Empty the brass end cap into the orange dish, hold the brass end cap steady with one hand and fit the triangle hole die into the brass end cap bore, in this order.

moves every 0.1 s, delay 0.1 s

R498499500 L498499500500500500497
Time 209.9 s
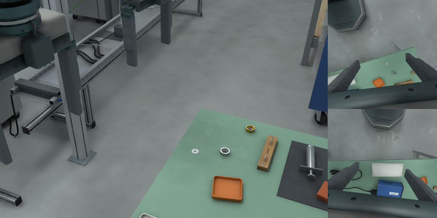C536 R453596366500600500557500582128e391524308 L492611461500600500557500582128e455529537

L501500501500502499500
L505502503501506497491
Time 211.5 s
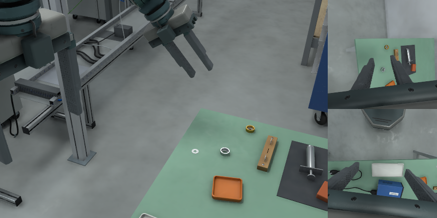C536 R453596366500600500557500582128e391524308 L527632474559581496575444465045e452555551

L535529501525538479500
L534531499525537479500
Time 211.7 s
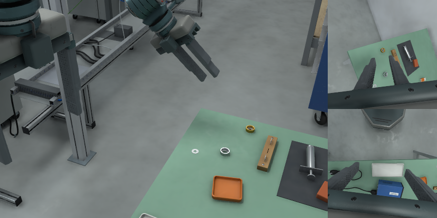C536 R453596366500600500557500582128e391524308 L533637474566575493559442443037e452556551

L534533496527536478500
L533534494528535478500
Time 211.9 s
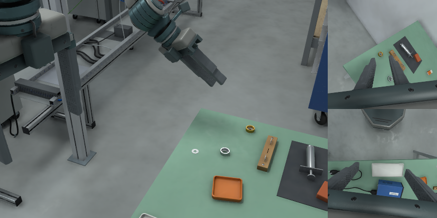C536 R453596366500600500557500582128e391524308 L539642474572568489539446425037e453560551

L533536492529533477500
L533537490530532476497
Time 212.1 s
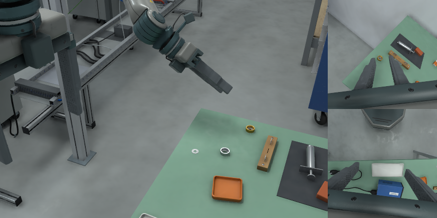C536 R453596366500600500557500582128e391524308 L544648473577561484517456412037e454568551

L531537490529529476500
L529533490527525478500
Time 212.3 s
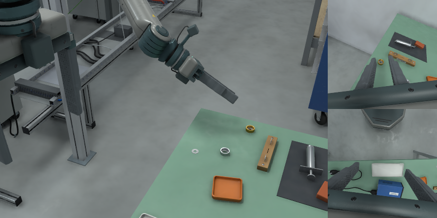C536 R453596366500600500557500582128e391524308 L550654471581554479496470405034e453580552

L523527491522520481500
L517520492517514486500
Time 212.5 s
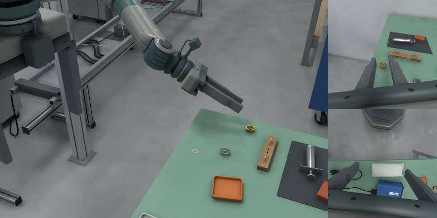C536 R453596366500600500557500582128e391524308 L555659470584548476480485403034e452593551

L510513494511509490500
hold
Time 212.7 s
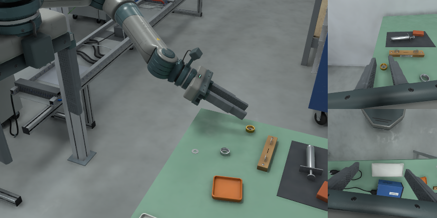C536 R453596366500600500557500582128e391524308 L558663469586544473472496404034e451600550

hold
hold
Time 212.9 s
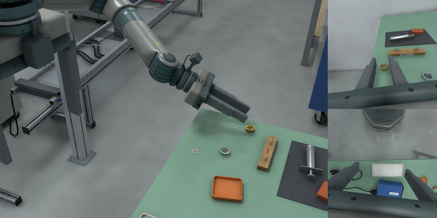C536 R453596366500600500557500582128e391524308 L559664468586542472469500405034e451604549

hold
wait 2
L498498501
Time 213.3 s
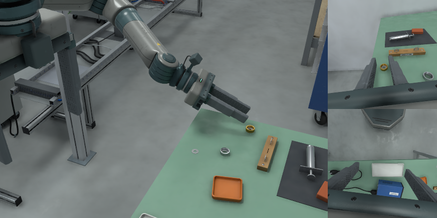C536 R453596366500600500557500582128e391524308 L559664468586542472469500405034e451604549

L498497501
hold
L498497500
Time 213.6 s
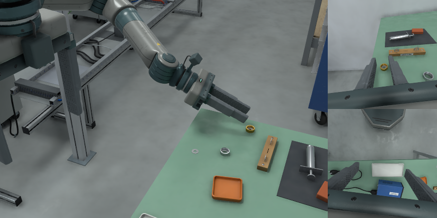C536 R453596366500600500557500582128e391524308 L558664468586542472469500405034e451604549

hold
hold
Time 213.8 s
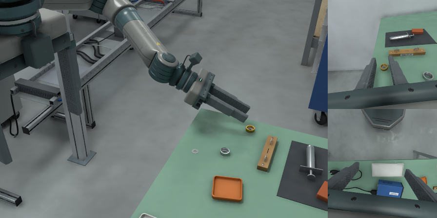C536 R453596366500600500557500582128e391524308 L558664468586542472469500405034e451604549

L501502499
L505508498
L509515497
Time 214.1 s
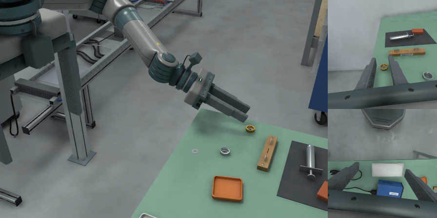C536 R453596366500600500557500582128e391524308 L558664468586542472469500405034e451604549

L512520496
L510520496
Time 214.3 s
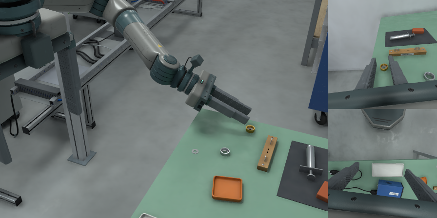C536 R453596366500600500557500582128e391524308 L560666468586542472469500405034e451607548

L507518497
L503512498
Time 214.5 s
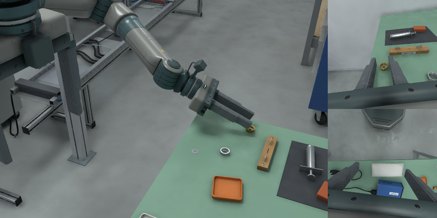C536 R453596366500600500557500582128e391524308 L562670467586542472469500405034e451611546

L500508499
hold
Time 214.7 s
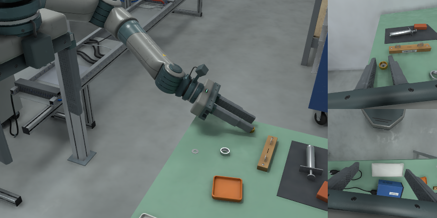C536 R453596366500600500557500582128e391524308 L563672467586542472469500405034e451614545

hold
hold
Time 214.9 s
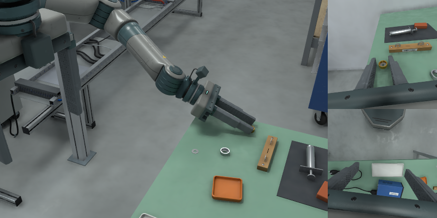C536 R453596366500600500557500582128e391524308 L563673467586542472469500405034e451615544

hold
L499499500500500500485
hold
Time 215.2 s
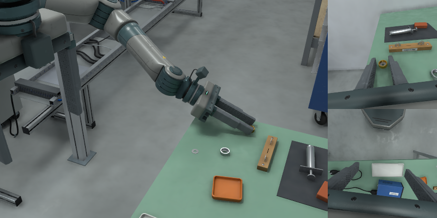C536 R453596366500600500557500582128e391524308 L563673467586542472469500405034e451615544

hold
hold
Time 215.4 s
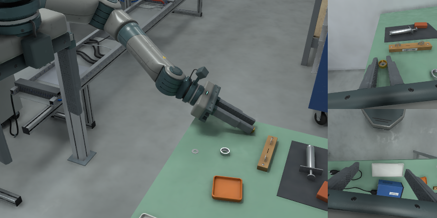C536 R453596366500600500557500582128e391524308 L563674467586542472469500405024e451615544

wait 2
L498498500
L498495500
L498490499
L497483495498500501500
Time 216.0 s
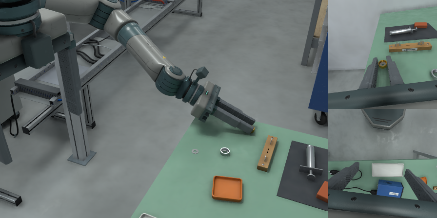C536 R453596366500600500557500582128e391524308 L563673467586542472469500405024e451615544

L494479488495501502500
L487480474489502506500
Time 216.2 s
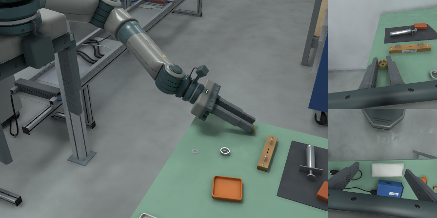C536 R453596366500600500557500582128e391524308 L563672466586542472469500405024e451613545

L480483459483503509500
L474487444477504513500
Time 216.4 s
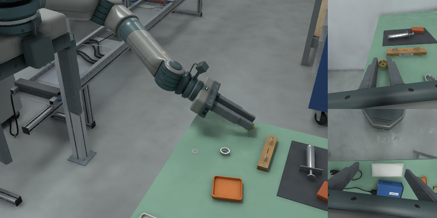C536 R453596366500600500557500582128e391524308 L562668464585542470469495405024e452611545

L469491435473504516500
L466492429471505518500
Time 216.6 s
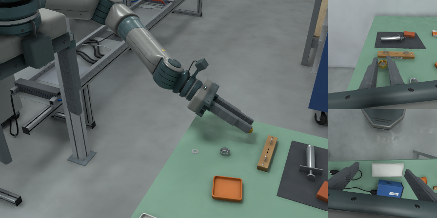C536 R453596366500600500557500582128e391524308 L558666456582544463468482407024e453611545

L465494428471505520500
L464493427472505521500
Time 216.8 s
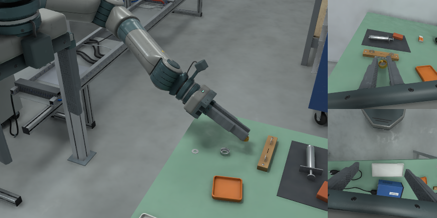C536 R453596366500600500557500582128e391524308 L553665445577545455469465412024e453614543

L464493428473505522500
L464493429475505523500
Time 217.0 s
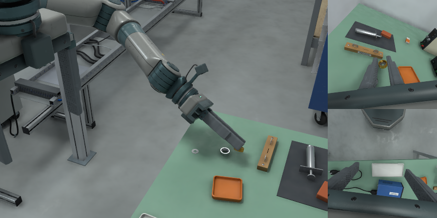C536 R453596366500600500557500582128e391524308 L548665433571545446471448419024e455617540

L467493434477504522500e513518474
L473494446482504519500e511515477
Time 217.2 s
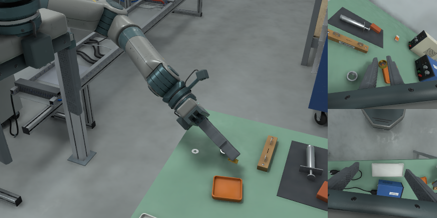C536 R453596366500600500557500582128e391524308 L543664422563545438477434429024e457619536

L479495460487503514500e508512482
L487496477492502509500
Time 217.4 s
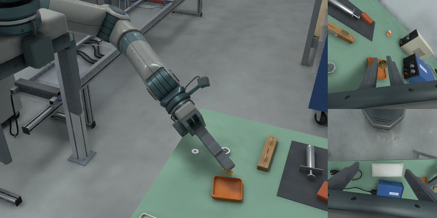C536 R453596366500600500557500582128e391524308 L538663412557545431484424437024e458622532

hold
hold
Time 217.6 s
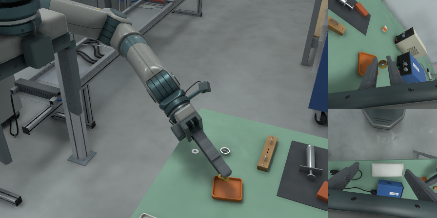C536 R453596366500600500557500582128e391524308 L536663407553544428488420442024e459624530

L498498499
hold
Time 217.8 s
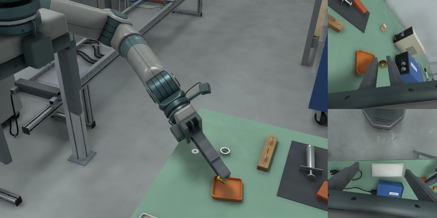C536 R453596366500600500557500582128e391524308 L535663406552544427489419443024e460624530

hold
hold
L499500500497497505500
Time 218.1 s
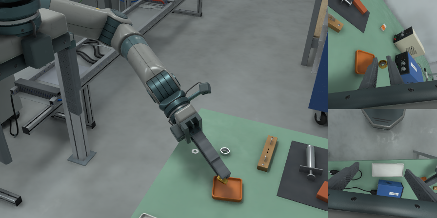C536 R453596366500600500557500582128e391524308 L535663406552544427489419443024e460624530

L499501500492493511500
L499503500484486522500
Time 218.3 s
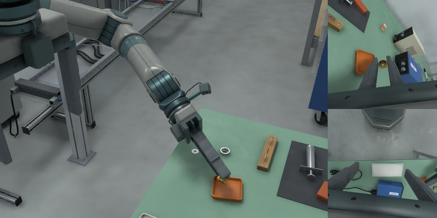C536 R453596366500600500557500582128e391524308 L535663406552545427492418444024e460624530

L499504499477480532500
L498506499471475540500
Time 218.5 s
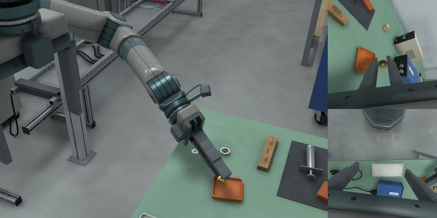C536 R453596366500600500557500582128e391524308 L535663406552544427506413451024e459626530

L499506500468472544500e478542485
L499507501467472545500e476545482
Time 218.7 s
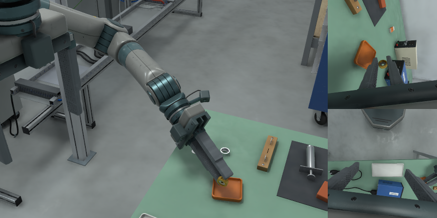C536 R453596366500600500557500582128e391524308 L535665406552545427532411468024e456630528

L500507501467472545500e475544479
L501506502469473544500e476541477
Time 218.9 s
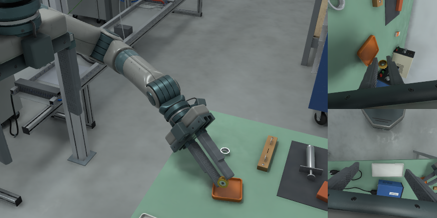C536 R453596366500600500557500582128e391524308 L535666406552544427557418491024e453637526

L502506503470474542500
L503505503471475541500
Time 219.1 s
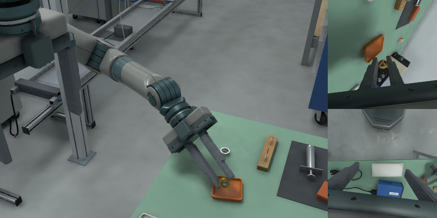C536 R453596366500600500557500582128e391524308 L535667406552544427575435514024e449644523

L503505503471475540500
L502504502474478536500
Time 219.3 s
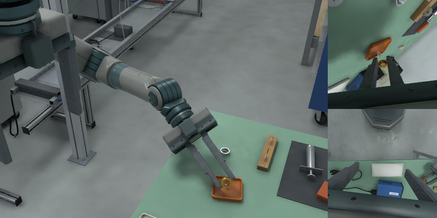C536 R453596366500600500557500582128e391524308 L536668407552544427584457534024e445649519

L502504502478481530500
L501502501485487521500
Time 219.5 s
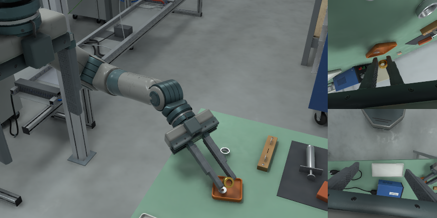C536 R453596366500600500557500582128e391524308 L537669407552544427585481549024e442654515

L500500501491492513500
hold
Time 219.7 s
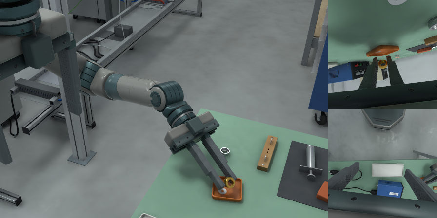C536 R453596366500600500557500582128e391524308 L537669407552544427582496557024e440658512

hold
hold
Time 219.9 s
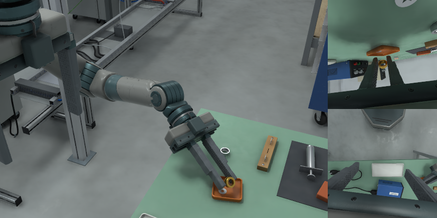C536 R453596366500600500557500582128e391524308 L537670408552545427581500558024e439658511

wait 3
L499496500503503495500
L499492500508507488500
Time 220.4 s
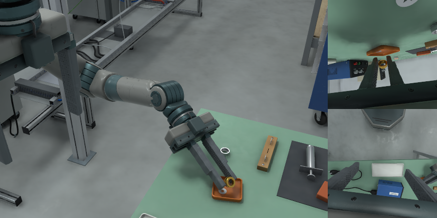C536 R453596366500600500557500582128e391524308 L537669408552545427581500558024e439658511

L499485500516513477500e515482515
L498480499523519468500e521473522
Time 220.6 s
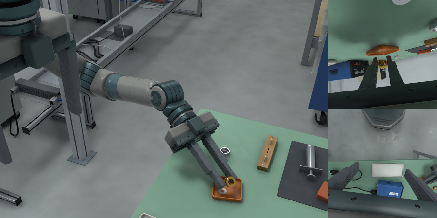C536 R453596366500600500557500582128e391524308 L537669408552544427583495556024e440657512

L496477500528524460500e525464527
L492478500531527456500
